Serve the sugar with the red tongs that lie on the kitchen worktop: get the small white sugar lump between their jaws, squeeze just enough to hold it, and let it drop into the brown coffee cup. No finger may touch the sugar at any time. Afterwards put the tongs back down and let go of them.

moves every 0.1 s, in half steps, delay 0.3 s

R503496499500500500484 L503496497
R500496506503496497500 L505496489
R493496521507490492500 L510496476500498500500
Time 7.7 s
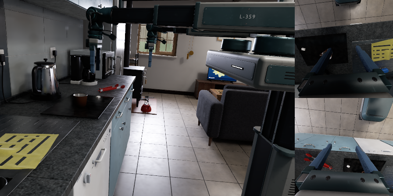C515 R507540600500600500496500400080e524477582 L440540496500600500497500400080e463477485

R487494536511482485500 L517496453500494500500
R479492548513478479500 L529496427500490500500
R475488553516476476500 L538496413500488500500
R473484554516474476500 L542496404500488500500
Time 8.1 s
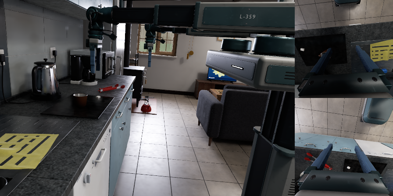C515 R505540605506600505503505400064e519477584 L441540491500600500499500400080e465477481

R468480555516472476500 L547496404500488500500
R464478556516474476500 L550496407500488500500
R460474555516474476500 L553496410500488500500
R456472553516474476500 L555498412500488500500
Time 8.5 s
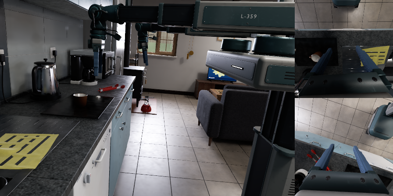C515 R498537617522596519524513404064e503477589 L450540472500600500507500400080e474477464

R452468552518474476500 L558498413500486500500
R448466553518474476500 L564498415500486500500
R445464550516474476500 L567498418500488500500
R439462548516474476500 L568498423498488499500
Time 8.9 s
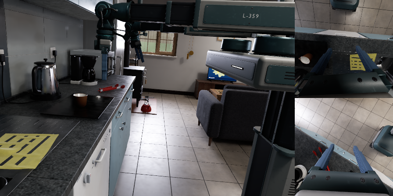C515 R488532629534587535545518412064e487477592 L462540453500600501517501401080e486477447

R435460547515474478500 L569498425498486499500
R429458545515474478500 L570498430500486500500
R424454541518474476500 L559498445500490500500
R421452538518474476500 L543498463498494499500
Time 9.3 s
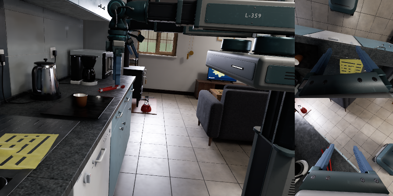C515 R475525640540576552564517425064e470477593 L476540436500600501527501404080e501477433

R416452534516474476500 L523498480498496499500
R412452533516472476500 L511498493
R408450528516472476500
R407448523517474478500
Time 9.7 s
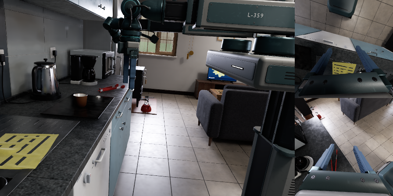C515 R457516649541561568580512441064e453477593 L486540428500600501532501405080e511477426

R415454517515478479500
R436464511511482485500
R460476506507488492500
R487488500503496497500
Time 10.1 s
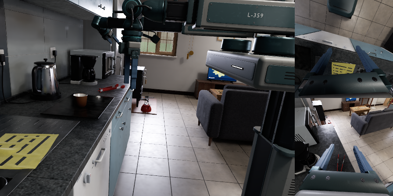C515 R437506654536546581591503458064e436477591 L486540428500600500532500405080e511477426

hold
R503494499
hold
hold
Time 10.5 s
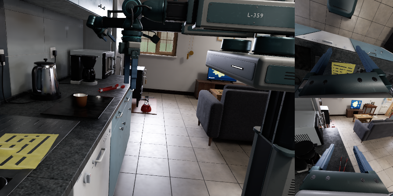C515 R432504655534542584593500462064e432477591 L486540428500600500532500405080e511477426

hold
L503498497
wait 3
R503498499 L503500499
R503504499 L503504499
R503512497e500516500 L503512499e500516500
R503518497e501524498 L503522499e500524500
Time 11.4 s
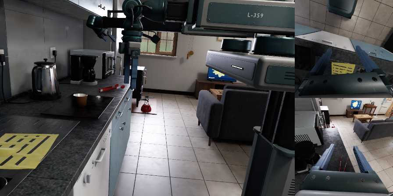C515 R432504655534542584593500462064e432477591 L486540428500600500532500405080e511477426

R501526498e498532499 L503530499e500532500
R501534498e498538499 L503536499e500538500
R503542499e500542500 L501542498e500542500
R503546499e501544503 L501548498e500544500
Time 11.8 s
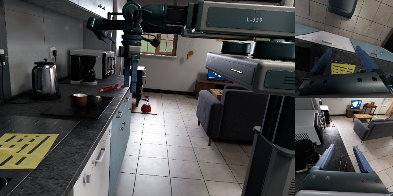C515 R432509655534542584593500462064e432482591 L486545428500600500532500405080e511482426

R503552499e501544503 L503556499e500544500
R503550499e501544503 L503554499e500544500
R503546499e502544501 L503554499e500544500
R503546499e500544500 L503556499e500544500
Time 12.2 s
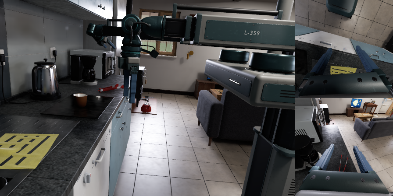C515 R432519655534543583593500462064e432491591 L486554428500600500532500405080e511491426

R503546499e500544500 L503556499e500544500
R503544499e500544500 L501554498e500544500
R503544499e500544500 L501554498e500544500
R501544496e500544500 L503554499e500544500
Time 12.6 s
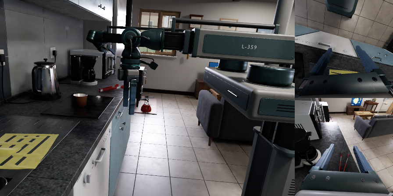C515 R432529655534544583593500462064e432501591 L486564428500600500532500405080e511501426

R501544498e500544500 L503554499e500544500
R503544499e500544500 L503554499e500544500
R503546499e502544501 L503554499e500544500
R503546499e500544500 L503556499e500544500
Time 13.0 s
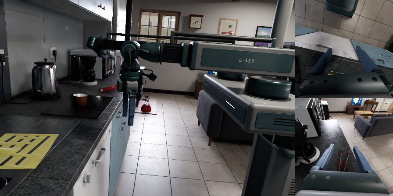C515 R432539655534544583593500462064e432511591 L486574428500600500532500405080e511511426

R503546499e500544500 L501556498e500544500
R503546499e500544500 L501556498e500544500
R503546499e500544500 L503556499e500544500
R503544499e500544500 L503554499e500544500
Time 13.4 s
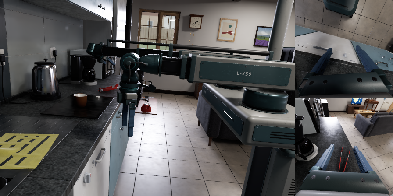C515 R432549655534544583593500462064e432521591 L486584428500600500532500405080e511521426

R503544499e500544500 L503554499e500544500
R501546498e500544500 L501556498e500544500
R501546498e500544500 L501554498e500544500
R501544498e500544500 L503554499e500544500
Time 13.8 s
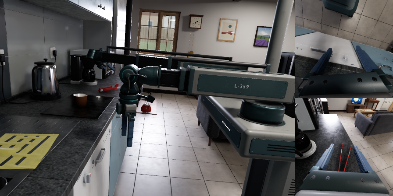C515 R432559655534544583593500462064e432531591 L486594428500600500532500405080e511531426

R503544499e500544500 L503554499e500544500
R503546499e500544500 L503556499e500544500
R503546499e500544500 L500556500e500544500
R503544499e500544500 L500554500e500544500
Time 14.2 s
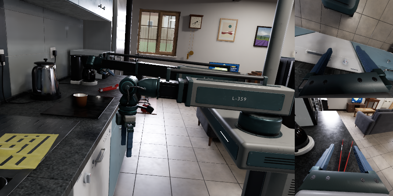C515 R432569655534544583593500462064e432541591 L486604427500600500532500405080e511541426

R503544499e500544500 L503554499e500544500
R501542498e500544500 L503552499e502544501
R501536498e499544497 L503544499e500544500
R501528498e499538497 L501536498e500538500
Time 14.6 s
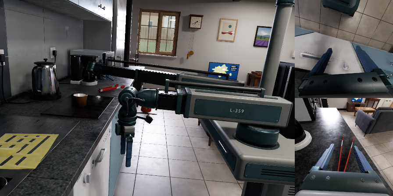C515 R432579655534544583593500462064e432551591 L486614428500600500532500405080e511551426

R503516499e501524498 L501522498e500524500
R503506499e500512500 L503510499e500512500
R503500499
hold
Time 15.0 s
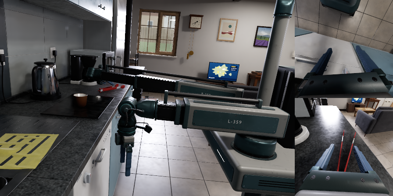C515 R432586655534542584593500462064e432559591 L486622427500600500532500405080e511559426

hold
R503502499497500501500
R504508499495500503500
R508514502491502503500
R511520505488504505500
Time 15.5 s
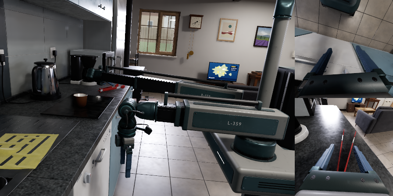C515 R432587655534543584593500462064e432560591 L486623427500600500532500405080e511560426

R508522502487504507500
R505522497487504507460
R502514494491502503460
R502508494493500502460
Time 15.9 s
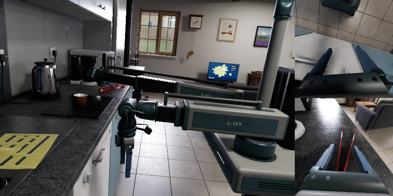C515 R433592656534550579592500460064e433560594 L486623427500600500532500405080e511560426

hold
hold
R502496501500500500467
hold
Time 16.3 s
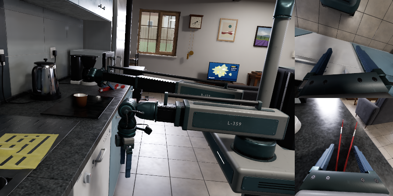C515 R433595655534555576592500460056e434560595 L486623427500600500532500405080e511560426

hold
hold
hold
hold
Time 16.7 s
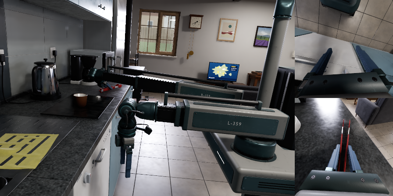C515 R433595656534555576591500460024e434560595 L486623427500600500532500405080e511560426

hold
hold
R503494497
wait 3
R503492499 L500494500
R503480499e500486500 L500482500e500486500
R503462499e500468500 L503466499e500468500
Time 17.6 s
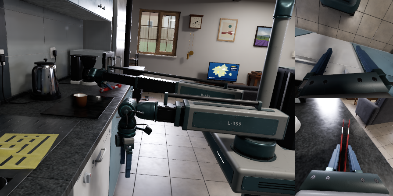C515 R433595655534555576592500460024e434560595 L486623427500600500532500405080e511560426

R503448499502500501500e499458497 L503452499e500458500
R501446498e499454497 L503450499e500454500
R501452498e498458499 L501456498e500458500
R501468498e498472499 L501470498e500472500
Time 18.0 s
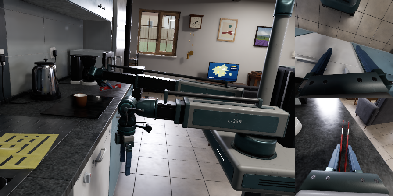C515 R433590655534555576592500460024e434554595 L486618428500600500532500405080e511554426

R503484499
hold
L503498499
hold
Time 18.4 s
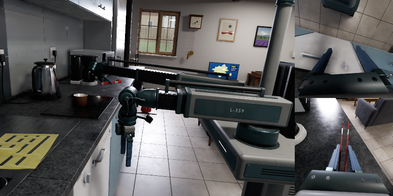C515 R433583655534555577592500460024e434548595 L486611428500600500532500405080e511548426

hold
R504494493500496500500
R506494487500488500500
R510492476500478500500
R513492466502470501500
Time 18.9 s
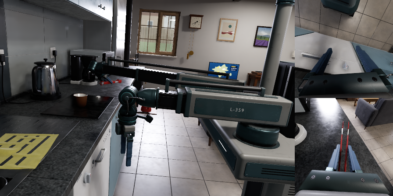C515 R433583655533555577592500460024e435548594 L486611428500600500532500405080e511548426

R513492458502466501500
R511492451502462501500
R510492447503462499500
R512490443503462499500
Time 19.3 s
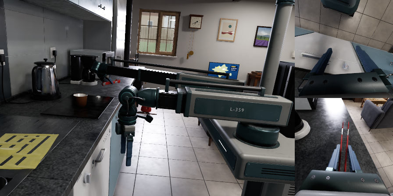C515 R435583650519554582597500477024e447548585 L486611428500600500532500405080e511548426

R511490438504462501500
R511492432501462503500
R511494426502462501500
R512494422502462501500
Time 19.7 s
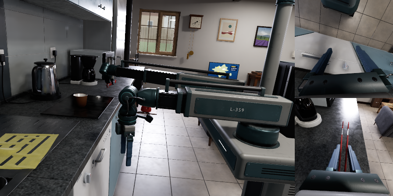C515 R437582638496553585600499505024e464548572 L486611428500600500532500405080e511548426

R513496418500464500500
R515498411500462500500
R519498405500462500500
R522498402500462500500
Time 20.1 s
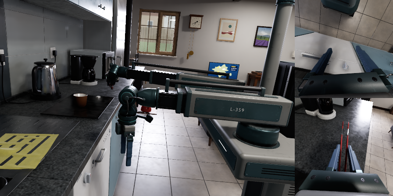C515 R439581622472552580594500533024e481548559 L486611427500600500532500405080e511548426

R523500398498462499500
R527500393498462499500
R530500392498464499500
R531498392498466499500
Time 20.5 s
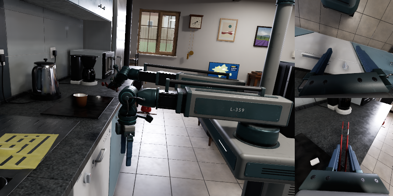C515 R443582602451553569581500558024e499548547 L486611427500600500532500405080e511548426

R530498405498468499500
R528498419498472499509
R520498443500482500500
R513496466500490500500
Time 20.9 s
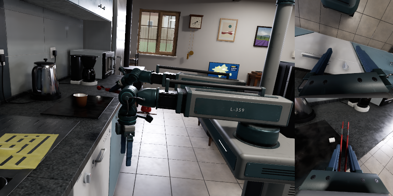C515 R449582579435554553563500578024e515548535 L486611427500600500532500405080e511548426

R505498483
R504498495499498502500
R502496501499498502497
R502496501500500500500
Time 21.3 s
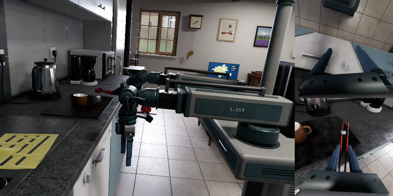C515 R453582568429554545553500585030e520548531 L486611427500600500532500405080e511548426

hold
hold
hold
hold
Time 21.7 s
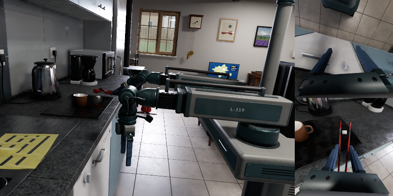C515 R453582568429554544553500585032e520548532 L486611427500600500532500405080e511548426

R502500501
R500504500499500497500
R496506501497500497500
R492506504497500497500
R492508506497500495500
R495510503496500492500
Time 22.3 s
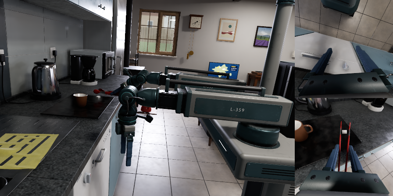C515 R452583568430556544553500585032e519548532 L486611427500600500532500405080e511548426

R501510498495500494500
R508508496497500495500
R508504496
R505502497499500497500
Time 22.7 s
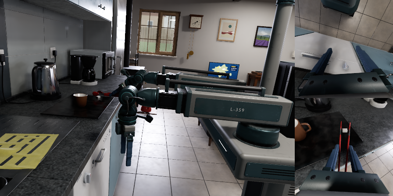C515 R451586569432560542553500585032e516548534 L486611427500600501532500405080e511548426

hold
hold
R503496499500500500497
hold
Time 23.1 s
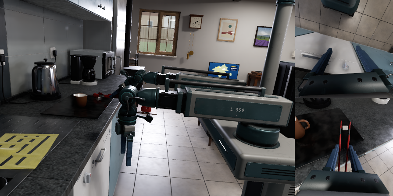C515 R451588568434563541553500585032e516548534 L486611427500600501532500405080e511548426

hold
R502496501500500500497
hold
R503496499500500500497
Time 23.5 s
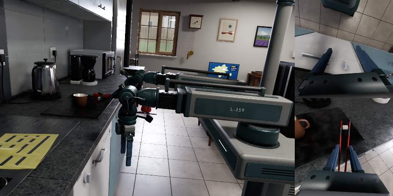C515 R452588568434563541553500585029e516548534 L486611427500600500532500405080e511548426

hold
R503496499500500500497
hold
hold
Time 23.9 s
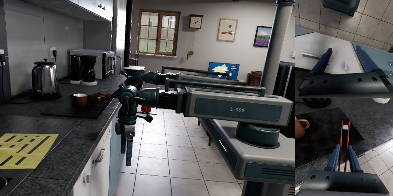C515 R452588568434563541553500585026e516548534 L486611427500600500532500405080e511548426

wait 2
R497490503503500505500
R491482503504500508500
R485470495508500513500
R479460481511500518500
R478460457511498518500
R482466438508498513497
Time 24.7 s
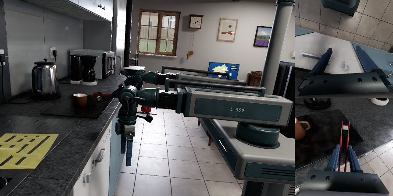C515 R450586569432560542553500585026e516548533 L486611427500600500532500405080e511548426

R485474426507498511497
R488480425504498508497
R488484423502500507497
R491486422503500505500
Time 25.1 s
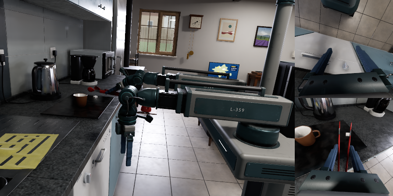C515 R445579559425548546552500585042e516548522 L486611427500600500532500405080e511548426

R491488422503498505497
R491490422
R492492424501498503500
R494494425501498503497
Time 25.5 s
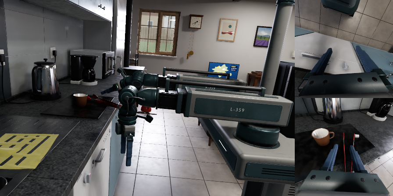C515 R443576542423544546552500586040e515548509 L486611427500600500532500405080e511548426

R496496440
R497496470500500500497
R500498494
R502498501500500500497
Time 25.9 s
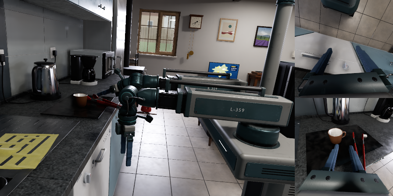C515 R441575526422542546551500586034e514548497 L486611427500600500532500405080e511548426

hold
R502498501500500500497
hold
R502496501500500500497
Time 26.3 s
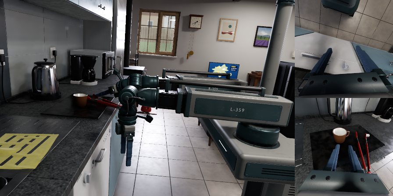C515 R440575524422542546551500586028e514548496 L486611427500600501532500405080e511548426

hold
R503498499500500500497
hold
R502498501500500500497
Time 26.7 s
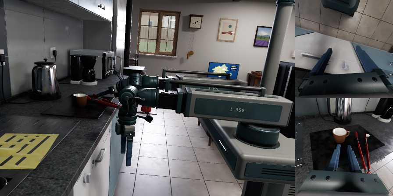C515 R440575524422542546551500586022e514548496 L486611427500600501532500405080e511548426

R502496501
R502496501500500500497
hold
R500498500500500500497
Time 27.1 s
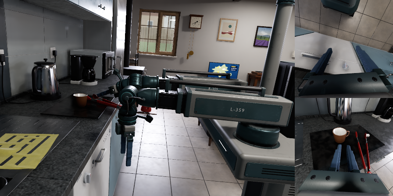C515 R440575524422542546551500586016e514548496 L486611427500600501532500405080e511548426

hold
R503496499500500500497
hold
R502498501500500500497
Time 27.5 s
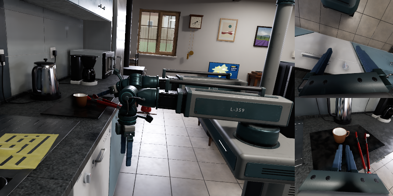C515 R440575524422542546551500586010e514548496 L486611427500600501532500405080e511548426

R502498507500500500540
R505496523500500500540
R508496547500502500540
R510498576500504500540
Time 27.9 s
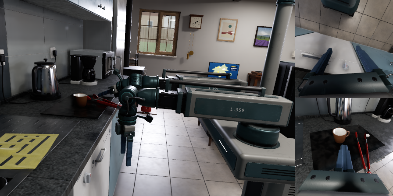C515 R440575524422542546551500586000e514548496 L486611427500600501532500405080e511548426

R513498594500504500540
R514496597499504502540
R514496584499504502530
R509496557
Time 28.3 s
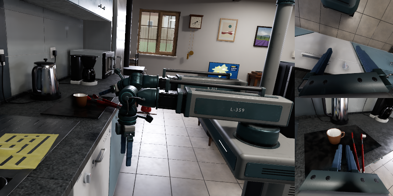C515 R442575536423542548552500585026e515548507 L486611427500600501532500405080e511548426

R506496533
R504496514
hold
hold
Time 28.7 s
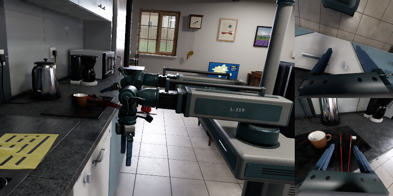C515 R444575551424542549554501584064e516548517 L486611427500600501532500405080e511548426

R500500500 L502500501
R502512501e498514499 L502512501e500514500
R502530501e499532497 L503530499e500532500
R503542499e499542497 L501542498e500542500
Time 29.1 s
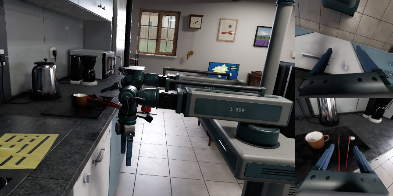C515 R444575553424542549554500584064e516548517 L486611427500600501532500405080e511548426

R501542498e499544497 L500542500e500544500
R503532499e499534497 L502532501e500534500
R502516501e498518499 L502516501e500518500
hold
